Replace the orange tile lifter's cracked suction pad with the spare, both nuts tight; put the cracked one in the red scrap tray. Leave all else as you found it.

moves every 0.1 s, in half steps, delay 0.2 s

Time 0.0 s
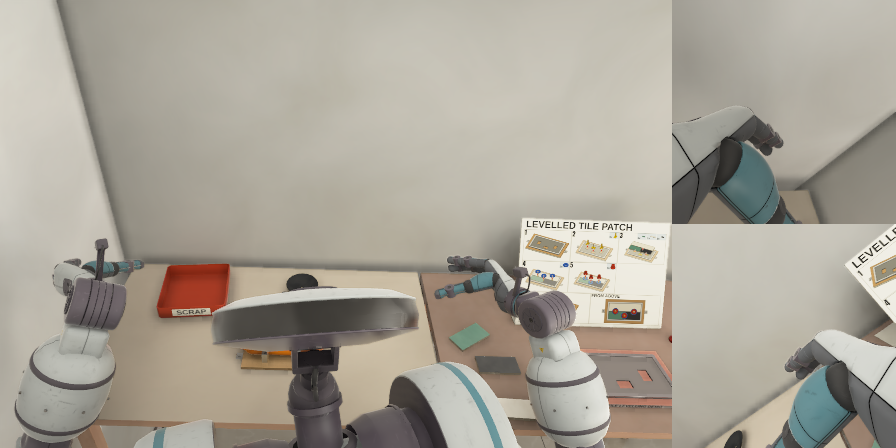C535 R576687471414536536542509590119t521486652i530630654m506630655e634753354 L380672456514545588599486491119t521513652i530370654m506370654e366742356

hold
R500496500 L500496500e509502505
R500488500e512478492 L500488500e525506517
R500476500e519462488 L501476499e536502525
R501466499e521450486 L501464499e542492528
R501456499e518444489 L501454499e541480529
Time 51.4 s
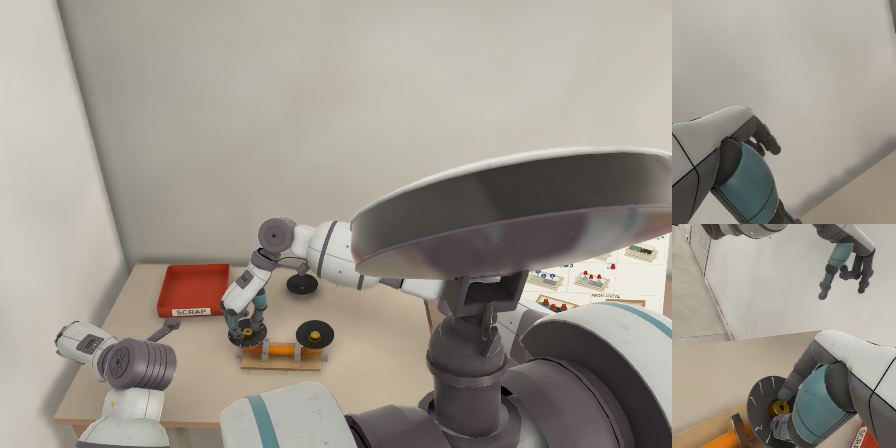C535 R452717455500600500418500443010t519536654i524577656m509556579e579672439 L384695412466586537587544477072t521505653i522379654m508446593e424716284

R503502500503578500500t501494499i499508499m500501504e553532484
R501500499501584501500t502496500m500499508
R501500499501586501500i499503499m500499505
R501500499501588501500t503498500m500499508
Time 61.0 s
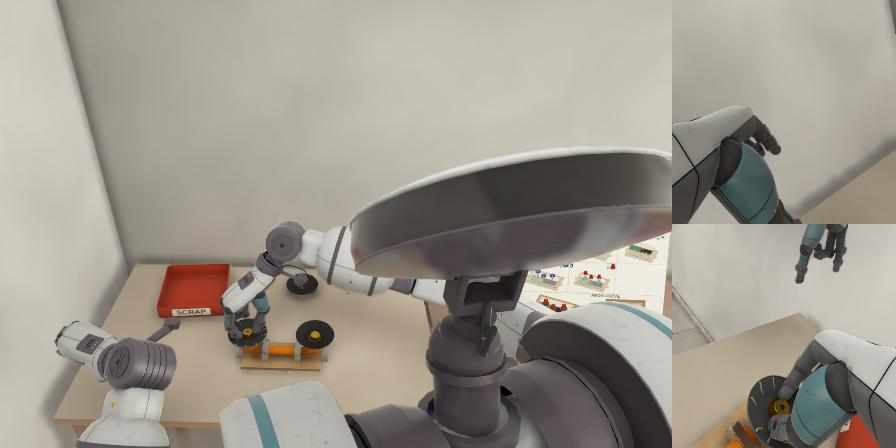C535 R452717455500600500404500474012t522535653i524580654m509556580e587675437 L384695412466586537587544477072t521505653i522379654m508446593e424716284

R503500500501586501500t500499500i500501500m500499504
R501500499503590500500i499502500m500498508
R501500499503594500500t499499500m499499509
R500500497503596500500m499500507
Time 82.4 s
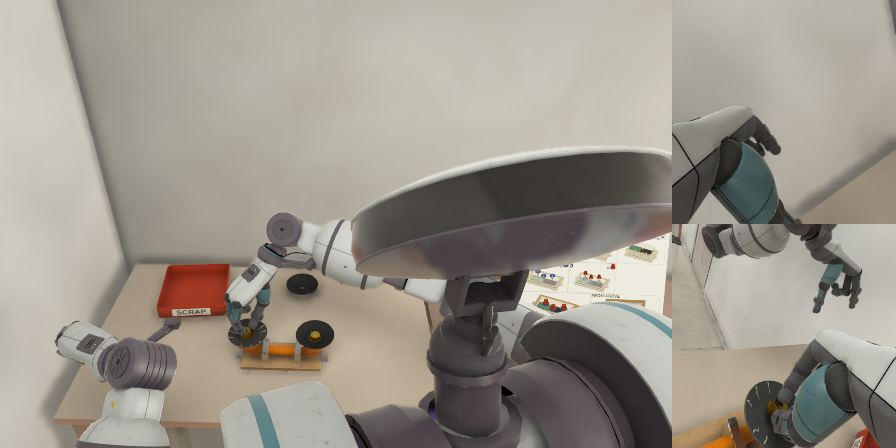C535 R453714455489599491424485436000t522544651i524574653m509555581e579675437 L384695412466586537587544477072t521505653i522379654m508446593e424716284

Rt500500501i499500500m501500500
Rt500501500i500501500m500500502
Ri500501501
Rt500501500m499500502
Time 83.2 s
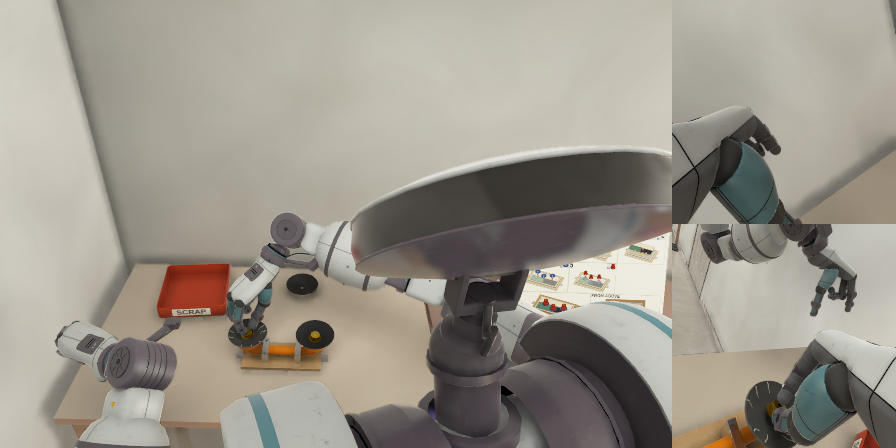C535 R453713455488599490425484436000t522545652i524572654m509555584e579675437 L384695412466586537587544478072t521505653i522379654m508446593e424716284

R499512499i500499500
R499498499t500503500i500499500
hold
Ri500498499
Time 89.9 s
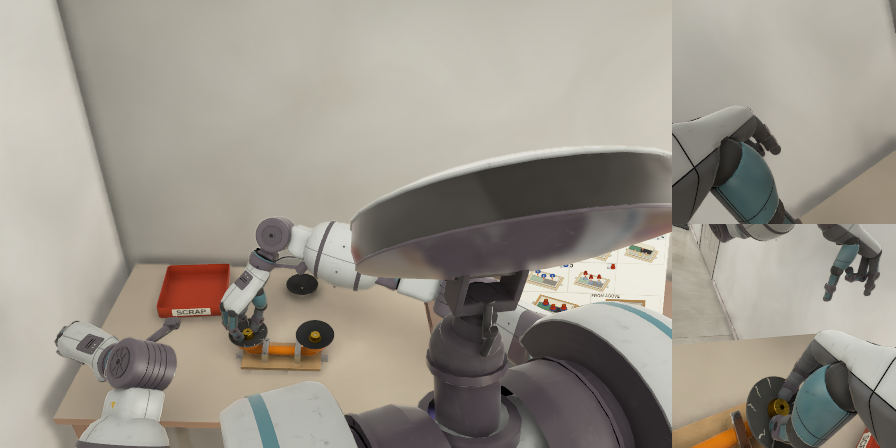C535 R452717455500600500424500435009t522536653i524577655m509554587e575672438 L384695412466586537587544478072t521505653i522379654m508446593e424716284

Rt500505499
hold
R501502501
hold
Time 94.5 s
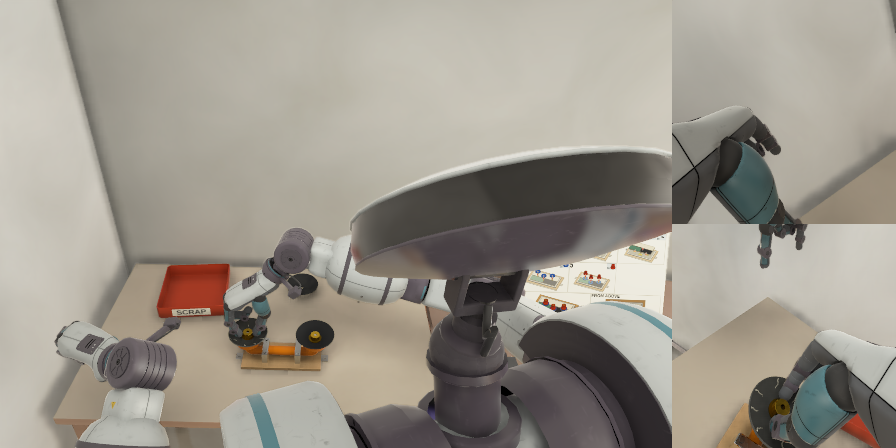C535 R452717455498600499401498488009t521536653i524578655m509554593e589676437 L384695412466586537587544478072t521505653i522379654m508446593e424716284

R500500500499438501500t500506499i500495498m500500496
R499500499499442501500t500506499i501493498
R500502500500456500500m500500496
R499500501500468500500t499507498i501493498m500500496
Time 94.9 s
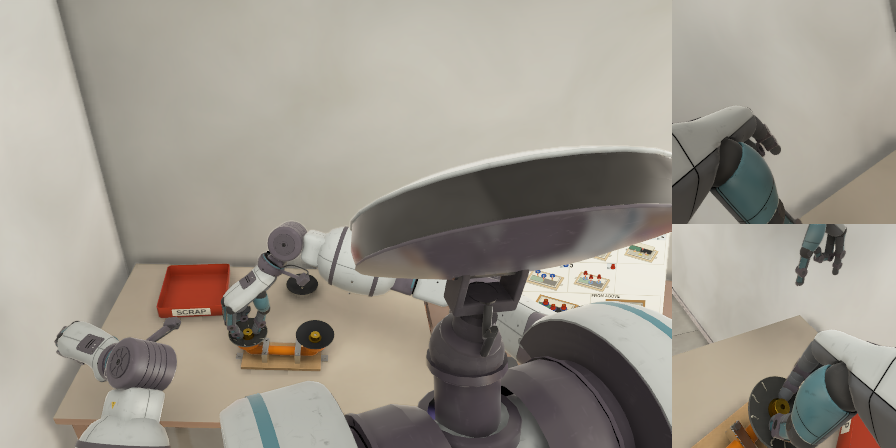C535 R452717455498600498413497450008t522537653i523577655m509554590e580673438 L384695412466586537587544478072t521505653i522379654m508446593e424716284

R499500501t498508498i501493498m500500496
R500500500501494499500t498509498i501492498m500500496
Rt498510498i501491498m500500496
R500500500
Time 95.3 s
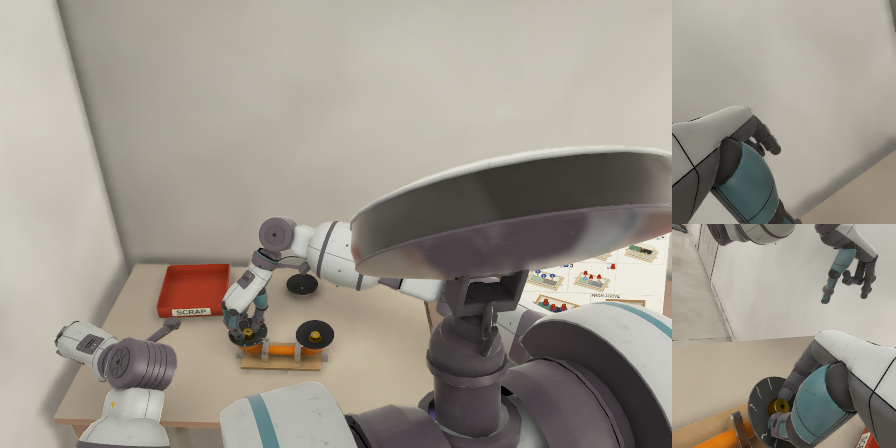C535 R452717455498600498424497435007t523537653i524576654m509554585e576672439 L384695412466586537587544478072t521505653i522379654m508446593e424716284

Ri502490497m500500496
R500498500
R500494500
R500490500t498510497m500501499
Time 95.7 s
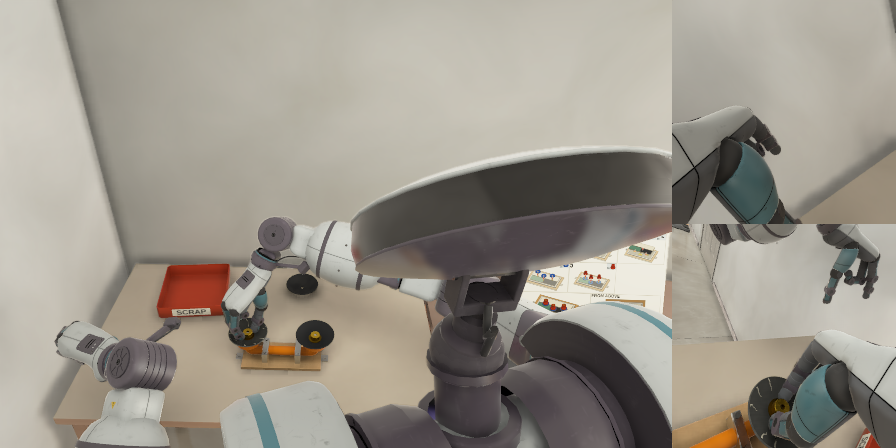C535 R452717455498600499424498435007t523538653i524576655m509555581e576671439 L384695412466586537587544478072t521505653i522379654m508446593e424716284

R500488500
R500500500
R500504500
hold
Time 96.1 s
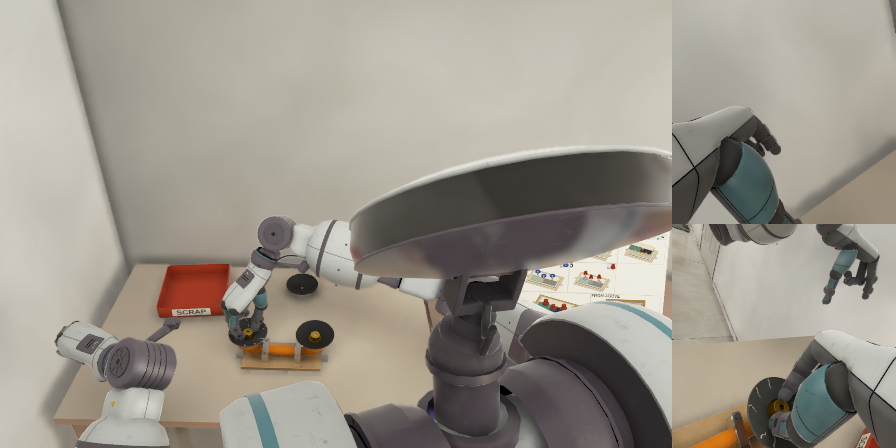C535 R452716455498600499424498435007t521538653i524576655m509555579e576671439 L384695412466586537587544477072t521505653i522379654m508446593e424716284

hold
hold
hold
R500500500500504500500t501505499i501495499
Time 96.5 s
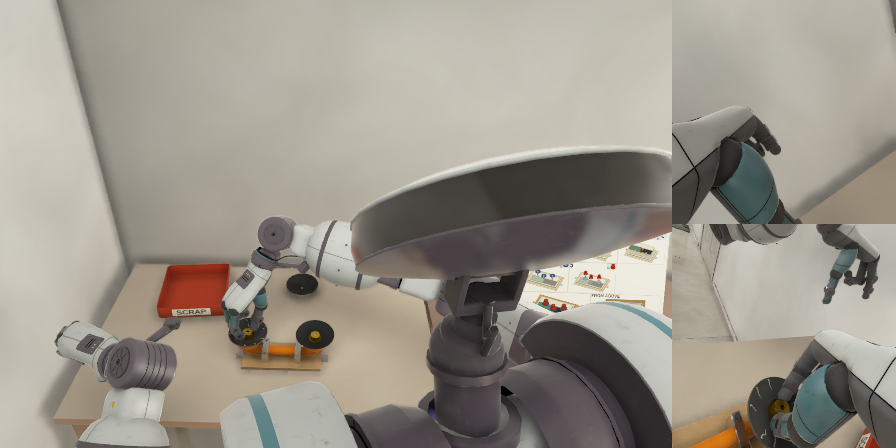C535 R452716455498600499424498434007t520538653i524576655m509555579e576671439 L384695412466586537587544478072t521505653i522379654m508446593e424716284

R500500500500508500500t501500500i500499500
R500500500500518500500t500499500i500501500
R500500500499530499500
R500500500499548499500t500499500i500501500
R500500500500562500500i500501500
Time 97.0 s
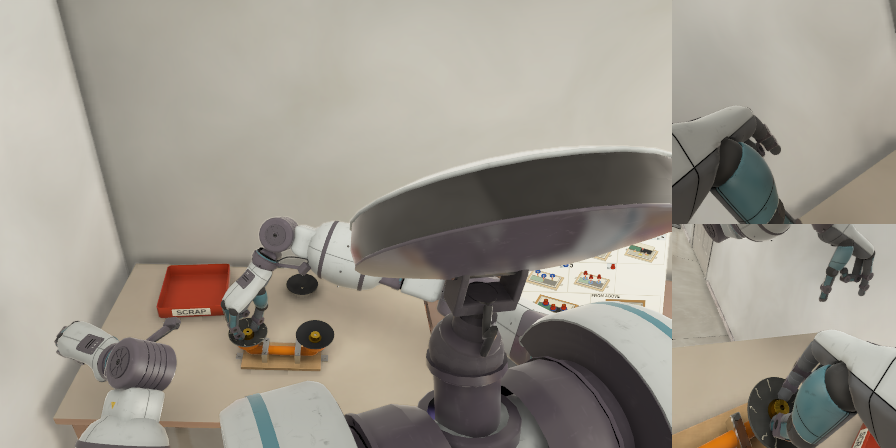C535 R452716455499600499419498442009t521537653i524578655m509555579e579673438 L384695412466586537587544477072t521505653i522379654m508446593e424716284

R501500499500574500500t500497500i499504500e545558466
R501500499500584500500e530584446
R500502500500586500500m500499503
R499498501503580500500m500499507
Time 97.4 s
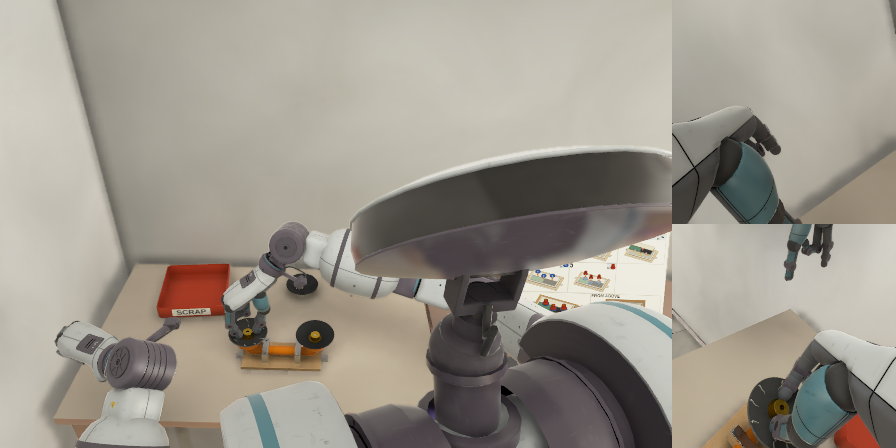C535 R453716455499600498401499484013t520535653i524580655m509555579e587683432 L384695412466586537587544477072t521505653i522379654m508446593e424716284

R499498501503564500500t501500500m500498509
R500500500503546500500i500501500m500500504
R500500500503526500500m500500503
R500500500501512499500m500500503
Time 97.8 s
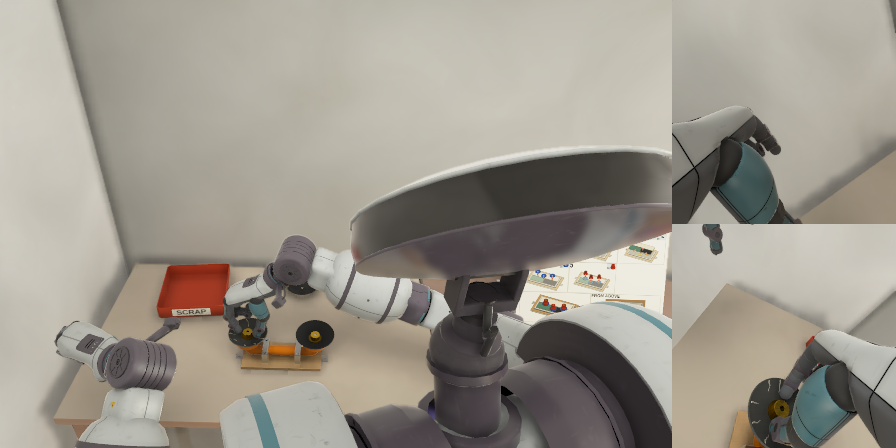C535 R453716455498600498406499535014t521534653i523582655m509553587e588690427 L384695412466586537587544477072t521505653i522379654m508446593e424716284

Rm500500503
Rm500500503
Rt500501500i499499500m500501503
R500502500500496500500t500505500i500496500
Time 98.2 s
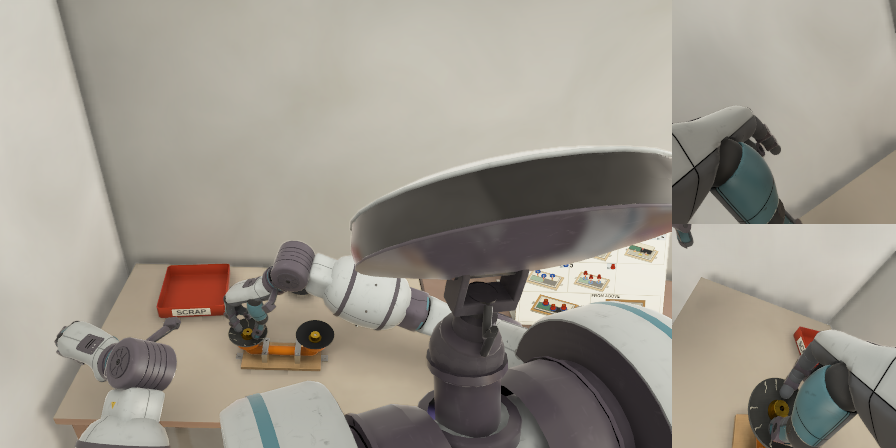C535 R453716455499600498410499543014t521533653i523583655m509554590e588690427 L384695412466586537587544478072t521505653i522379654m508446593e424716284

R501506501500494500500t500505500i500495500
R501506501500490500500t500505500i501495500
R500504500500486500500t500499500i501495500
R500502500500474500500t500502499i500498499
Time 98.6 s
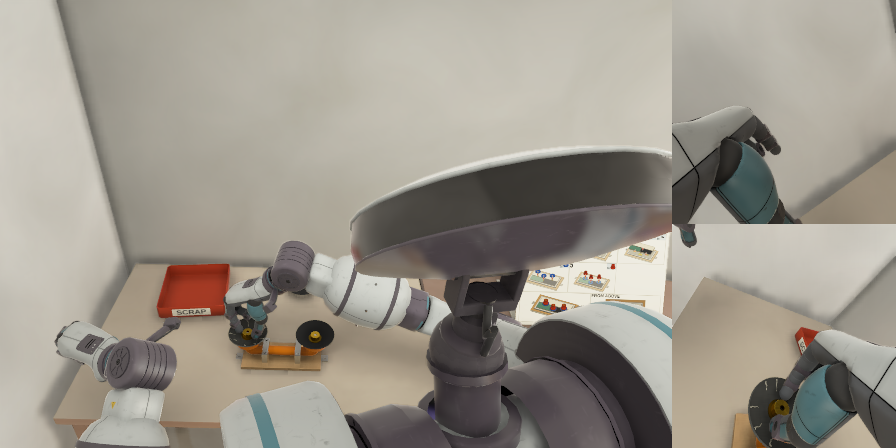C535 R453717455499600499408499540010t521536654i523579655m509554592e588690427 L384695412466586537587544478072t521505653i522379654m508446593e424716284

R500502500499464501500t501507498i501495498m500500499
R500502500499454501500i501495498m500500496
R499500499499450501500t500506499
R499500499499448501500m500500496
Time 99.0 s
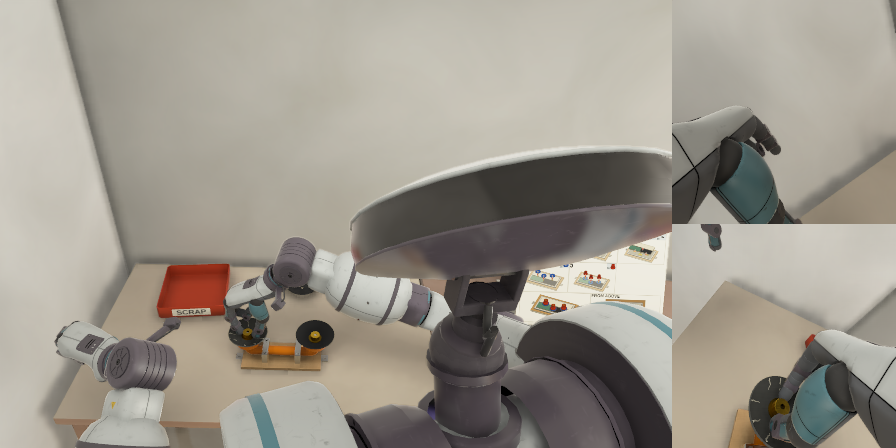C535 R453717455499600499402499521008t522537653i523578655m509555592e589687429 L384695412466586537587544478072t521505653i522379654m508446593e424716284

R497500500499448501500i501495499m500500497
R497498500500450500500t498506499i501494499m500500497
R499496501500452500500t497507498i501493499m500500497
R499494501500454500500t497509497i501492498m500500496
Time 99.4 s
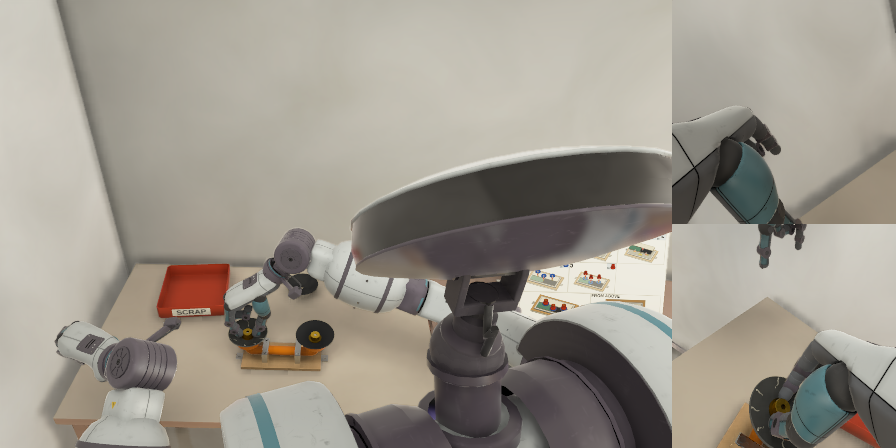C535 R453717455498600499401498484008t524538653i524577654m509555587e585682433 L384695412466586537587544478072t521505653i522379654m508446593e424716284

R499492501499458501500t497511497i502491498
R499490501500462500500t497511497i502489497m500500497
R499488501500464500500t497513497m500501497
R499486499500468500500i502488496m500501497
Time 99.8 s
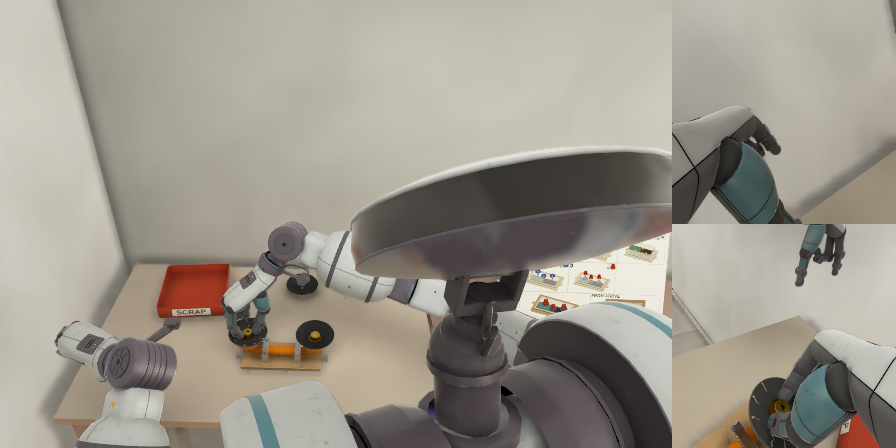C535 R453716455498600498411497454007t523538653i524577655m509555583e580679435 L384695412466586537587544478072t521505653i522379654m508446593e424716284

R499486499500474500500
R500490500499482499500
R500492500499490499500
R500496500t503512497i501489497m500500499
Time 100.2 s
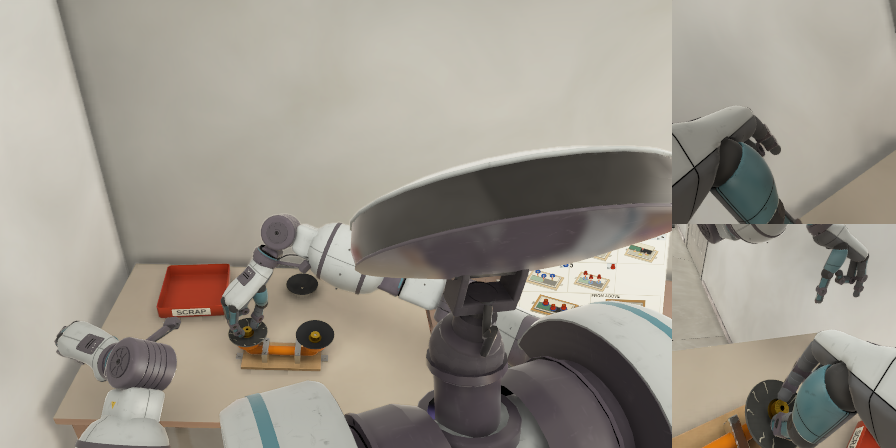C535 R452714455498600499423497436007t520538653i525576654m509556580e574676436 L384695412466586537587544478072t521505653i522379654m508446593e424716284

hold
R500498500501500499500
hold
Li500501500
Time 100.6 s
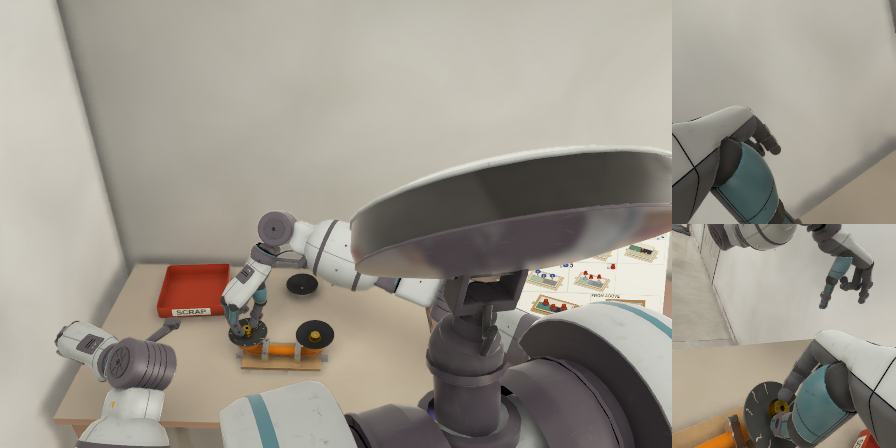C535 R452713455498600498425497434007t520538653i524576655m509556579e574675436 L384695412466586537587544478072t521505653i522379654m508446593e424716284

R500488500 Lt500499500
R500472500
R514456499503504503500 L510500504
R534454496506508505500e556494510 L523500513
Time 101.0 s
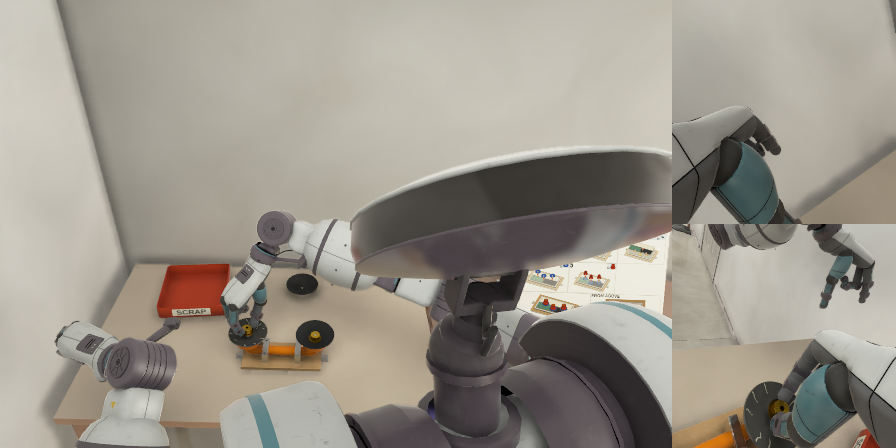C535 R452711455499600499425498434007t521538653i524576655m509556579e574674437 L384695412466586537587544477071t521504654i522380654m508446593e424716284

R559460492512516511500e594504505 L545500525500502497500
R580466492516522515500 L561498534500504494500
R596474490518524516500 L575498542500508489500e522516550
R601480487518524516500 L587500547501512484500e525516558
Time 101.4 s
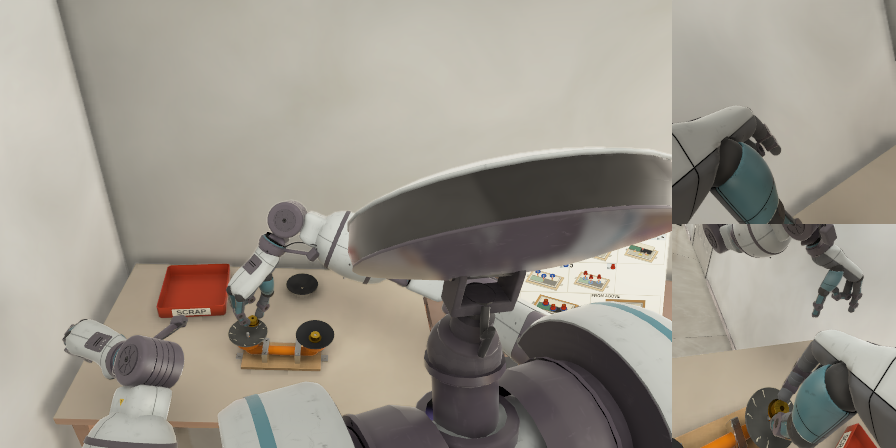C535 R460703454494600506420498440007t521538653i524576655m509556579e591675437 L390695416468587538588542477070t522504654i522380654m508446593e427718290

R604486487518526516500t503513497i501490497 L590502550501514482500e528516561
R606492486518526516500 L590504553501516479500e532518562
R607494487518524516500 L590504553500518476500e535516562
R607496487518522516500 L591508551499518475500e538514559
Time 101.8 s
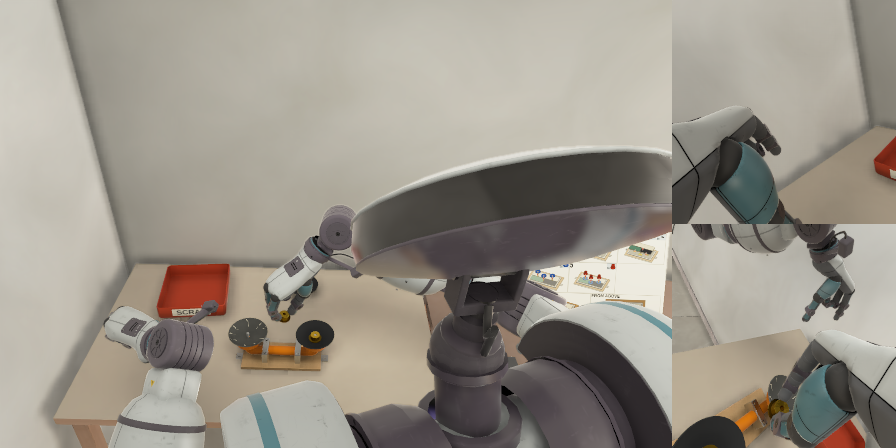C535 R481699453484597521410495456007t521539653i524576655m509556579e621678430 L409695425481590540589533469070t522504654i522380654m508446593e433722302

R609496488516522515500 L588510552500518473500e539512555
R607498487515520514500 L588514552500520473500e540512551
R600500489512516511500 L584518550500520473500e541512544
R587502491509512508500 L577520546500516476500e541510535
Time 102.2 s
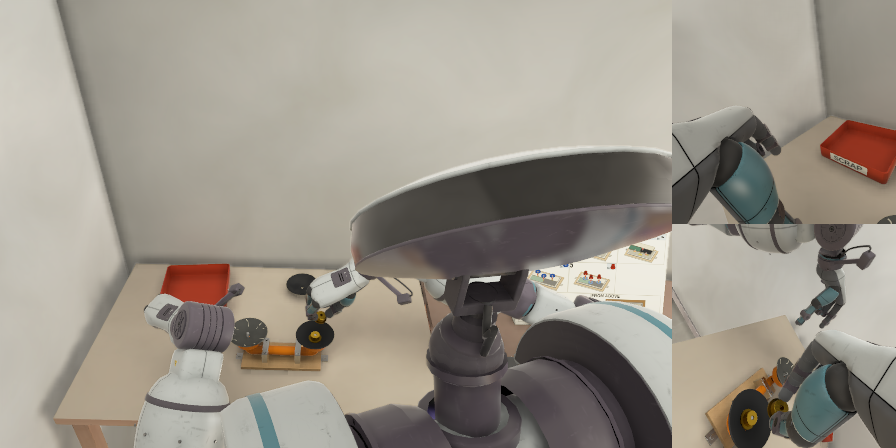C535 R503697451478591536405489471007t522539654i524576655m509556579e650676416 L428697437503591541589516458070t522504654i522380654m508446593e441724314

R573502494506510505500 L564524540502514480500e535508524
R559502495506506503500 L552528532501510484500
R544500497 L538526521501508490500
R531498499501502501500 L525520515
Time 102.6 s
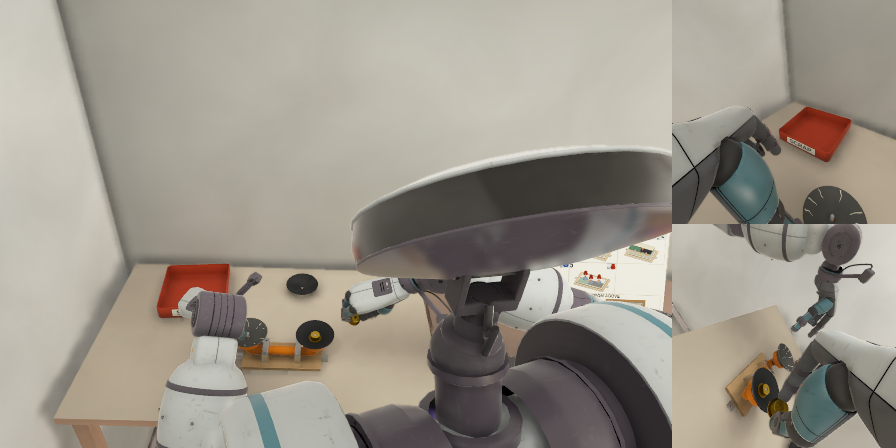C535 R521698450477587543404485478007t522539654i524576655m509556579e668669404 L445701445522589540585503448070t522504654i522380654m508446593e448727319

R517502499 L512516508
L504506504501500499500
L500502500
R500500500
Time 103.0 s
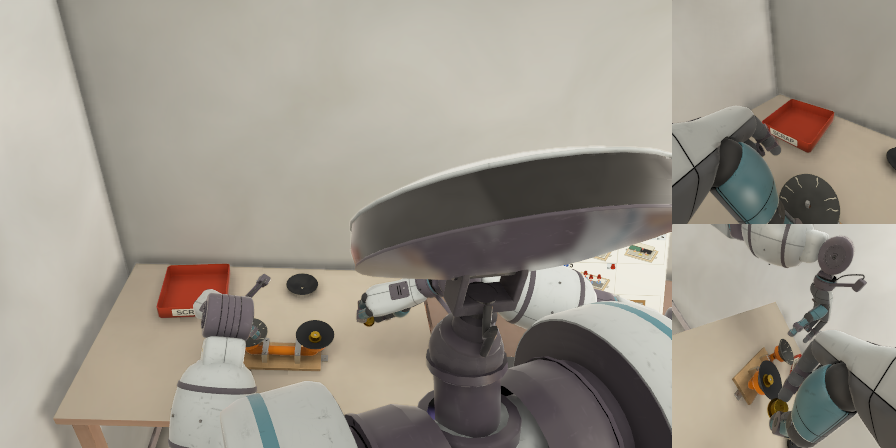C535 R527697449476586545403484479007t522539654i524576655m509556579e672665401 L449705448525588540584501445070t522504654i522380654m508446593e451727320

hold
hold
L509506508
L519512518
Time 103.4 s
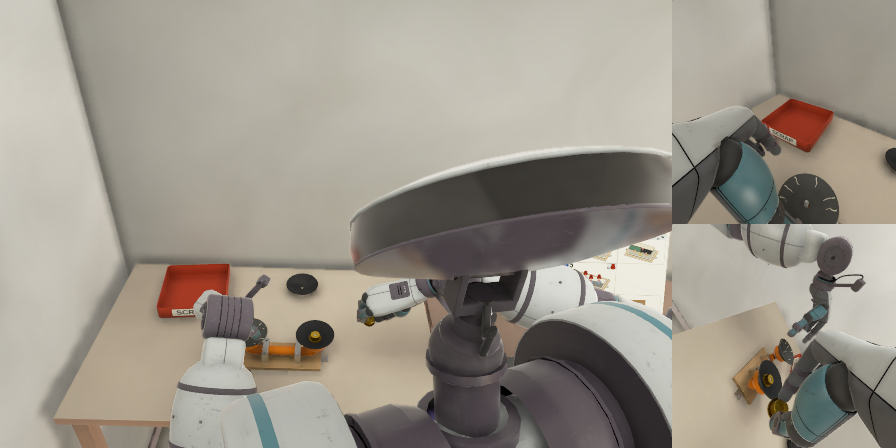C535 R527697449477586545403485479007t522539654i524576655m509556579e672665401 L449705448526588540584500445070t522504654i522380654m508446593e451727319

Rt500512496i502489497 L526526524
L526536524
L519544518
L512542508e506504484
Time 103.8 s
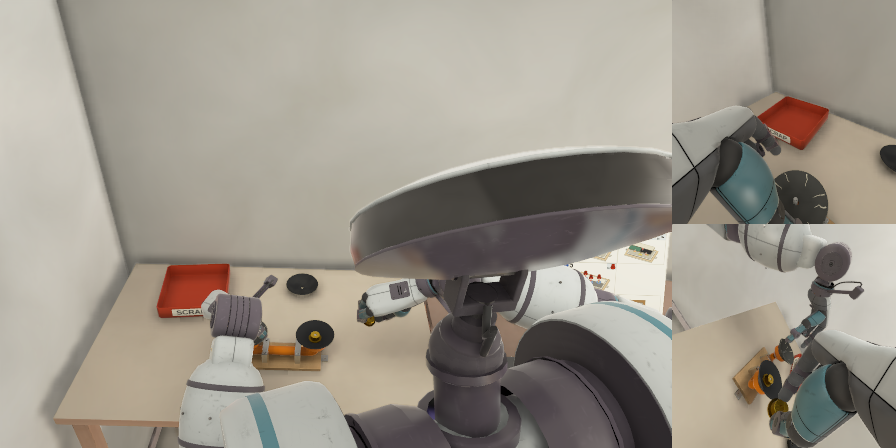C535 R527698449477586545403485479007t522539653i524576655m509556579e672665401 L454710453526588540584500445070t522504654i522380654m508446593e455728321

L504536501500500500500
L499526499
hold
L500504500
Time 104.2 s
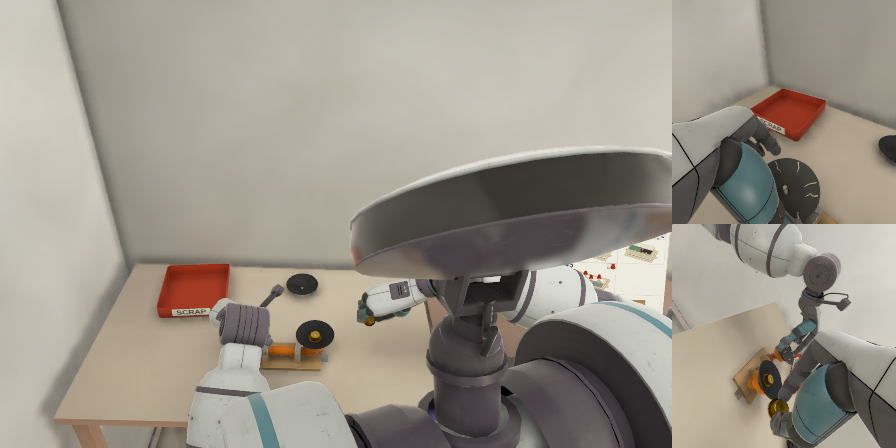C535 R527697449477586545403485479007t521539653i524577655m509556579e672665401 L455717454526588540584500445070t522504654i522380654m508446593e456729318

hold
hold
L497508503t500499500i500503500
L496514507t500496500i500506500
L497512506i500506500
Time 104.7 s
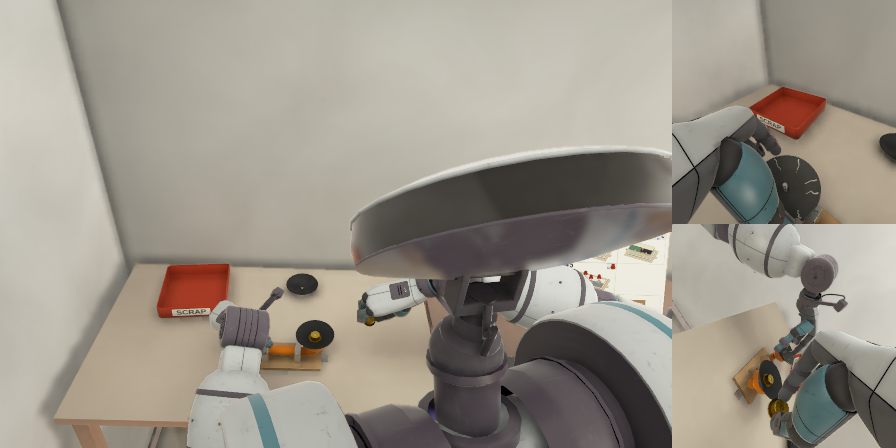C535 R527697449477586545403485479007t521539653i524577655m509556579e672665401 L455718454526588540584500445070t522504654i522380654m508446593e456729317

Lt500496500i500506500
Lt500502500i500506500
Lt500502500i500506500
Li500506500
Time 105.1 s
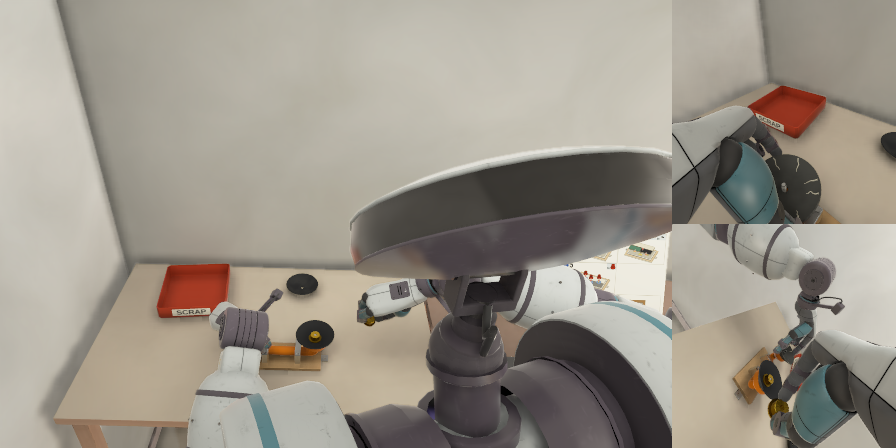C535 R527698449477586545403485479007t521539653i524577655m509556579e672665401 L455720455526588540584500445063t522500653i522388654m508446593e456729317

Li500506500
Lt500497500i500503500
Lt500493501i500506501m501500497
Lt500489501i501509500m501501496
Rt502512497 L500500500
Lt501490501i501510500m500500496
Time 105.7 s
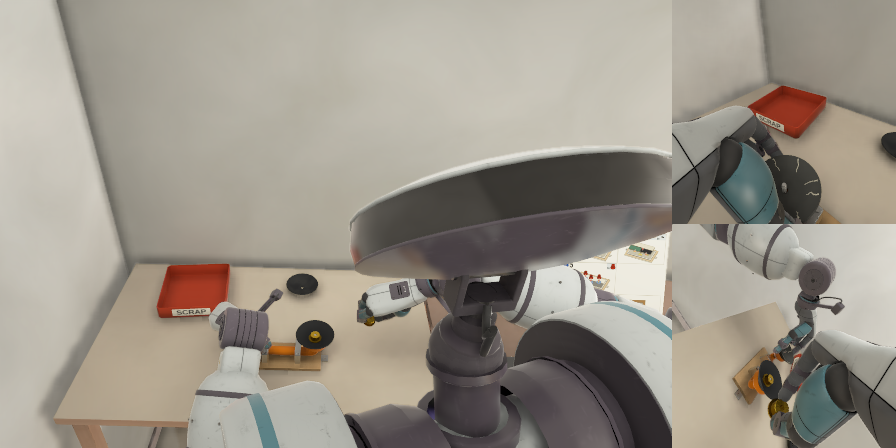C535 R527697449477586545403485479007t521539653i524577655m509556579e672665401 L455720455526588540584500445060t521501654i522394655m509446591e456729317

Lm500500496
Lt500490501i500510500m500500496
Lm500500496
L500496500
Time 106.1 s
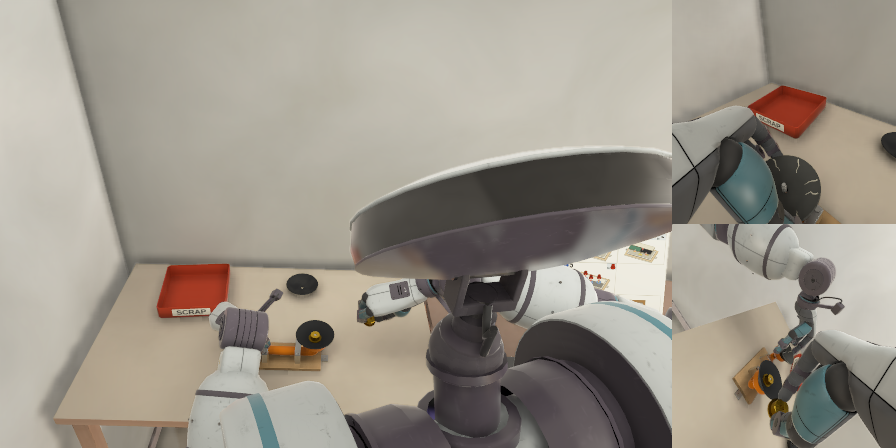C535 R527697449477586545403485479007t522539653i524576655m509556579e672665401 L455720455526588540584500445057t522498654i522396655m509446586e456729317

L500492500m500500496
L500484500
L500480500t501491500i501509499m500499497
L500474500
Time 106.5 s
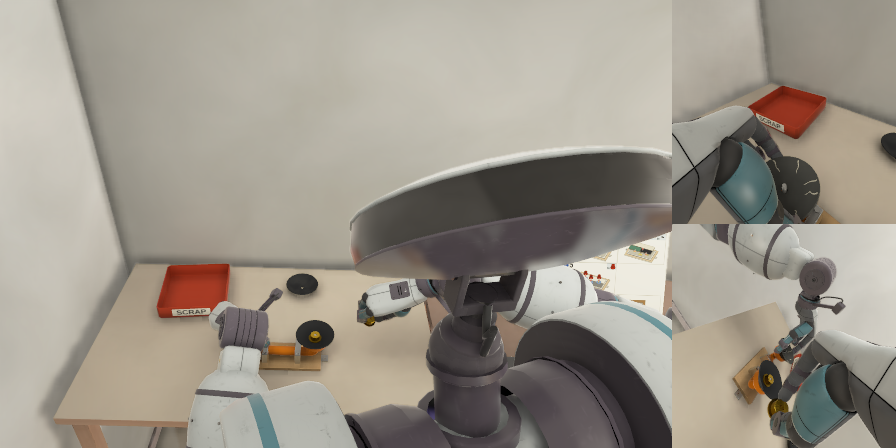C535 R527698449477586545403485479007t522539653i524576655m509556579e672665401 L455719455526588540584500445055t521497654i521398655m509446582e456729318

L500470500
L497456503i501509500m500499499
L493448507
L483440522e478480553
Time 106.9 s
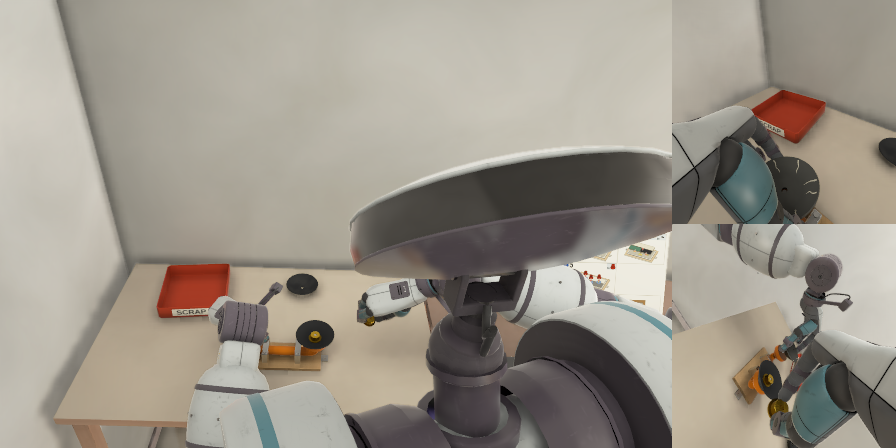C535 R527697449477586545403485479007t522539653i524576655m509556579e672665401 L455714455526588540584500445053t521496654i521399654m509445580e455728321

L468438538
L450450560500504500500
L438470573t500489500i501510499
L431492581500504500500
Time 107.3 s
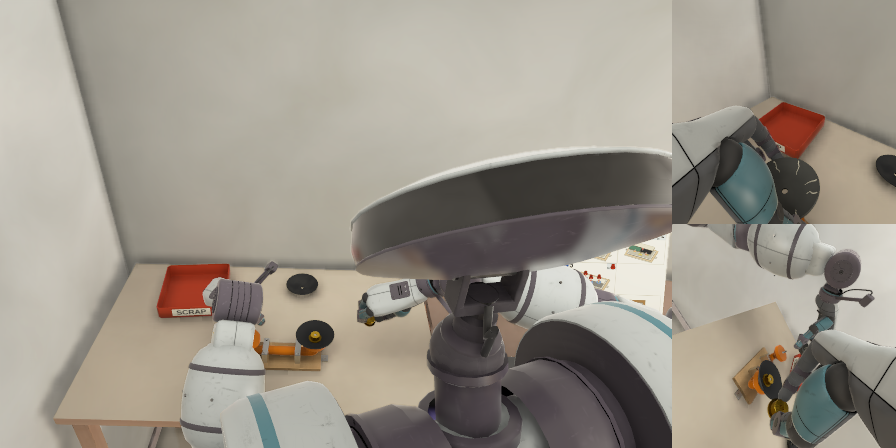C535 R527697449477586545403485479007t522539653i524576655m509556579e672665401 L450701460526588540584500445053t521496654i522401654m509444579e450723334

L431506584500504500500
L431518584500504500500e469468545
L431526581503504500500e471468541
L433536579503504500500e475470536
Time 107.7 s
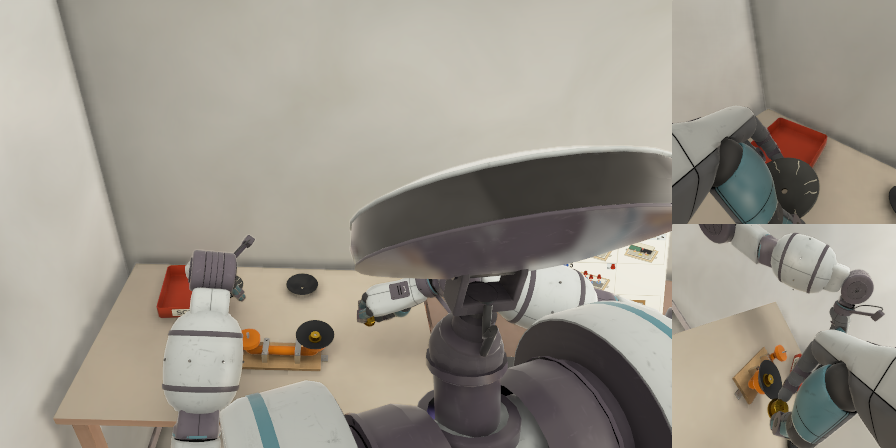C535 R527698449477586545403485479007t522539653i524576655m509556579e672665401 L436700477528588538582499442051t521494653i522402654m509444579e444716346

L435542576
L437546575501502501500
L441554573501504501500
L445558566
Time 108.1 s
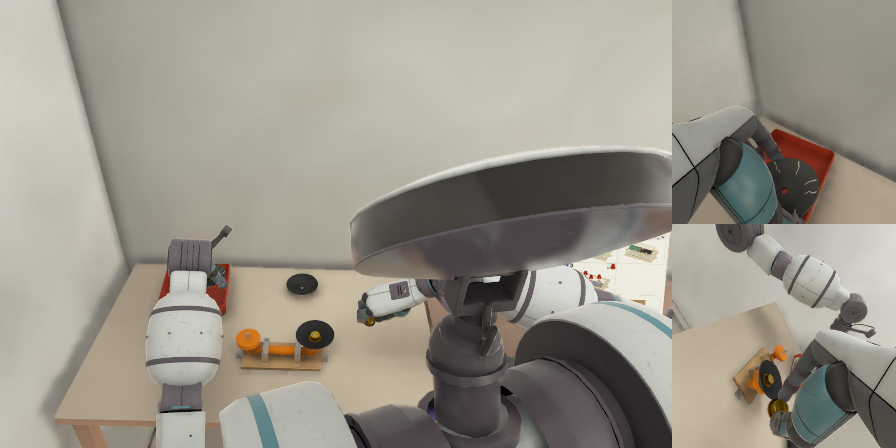C535 R527697449477586545403485479007t522539653i524576655m509556579e672665401 L423708494529588537580499440050t521494653i522402654m509444579e439709355

L453558554503502500500
L464554543
L473548529
L487540518503500503500t502491500
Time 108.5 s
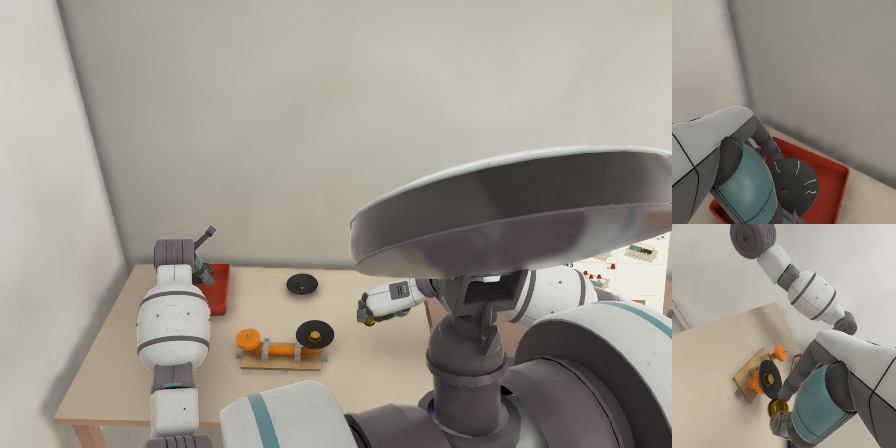C535 R527698449477586545403485479007t522539653i524576655m509556579e672665401 L412719507531588536578498437050t521493653i522402654m509444579e438704362

L493532507
L499518501
L500506500500500500500
hold
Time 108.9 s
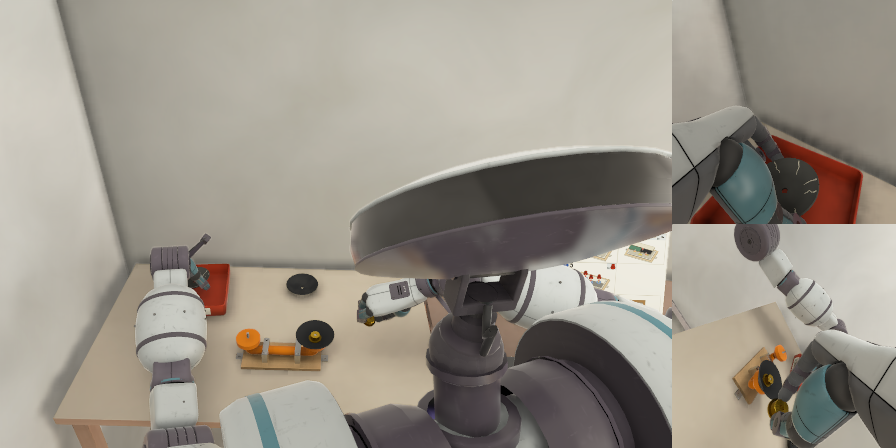C535 R527698449477586545403485479007t522539653i524576655m509556579e672665401 L409726510530588537578500437049t522493653i522402654m509444579e438703363

hold
L504512504
L507522510
L507532510500502500500
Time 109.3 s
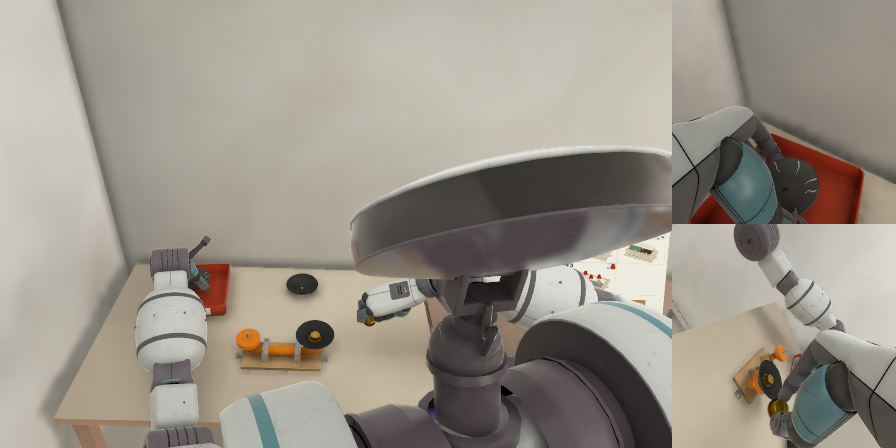C535 R527697449477586545403485479007t522539653i524576655m509556579e672665401 L409727510530588537578500437049t522493653i522402654m509444579e439703363

L505532507501502501500
L501530501
L500522500
L499512499
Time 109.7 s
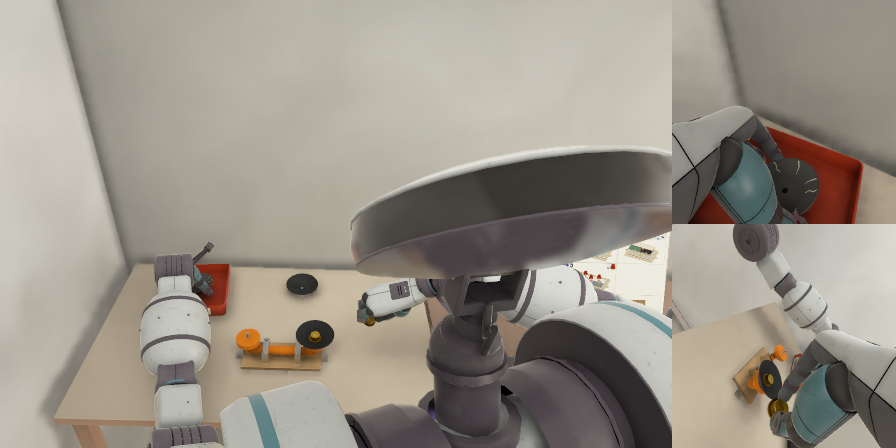C535 R527698449477586545403485479007t522539653i524576655m509556579e672665401 L411734512530588537577500436049t522492653i522402654m509444579e440704363

hold
hold
L500498500
L500500500
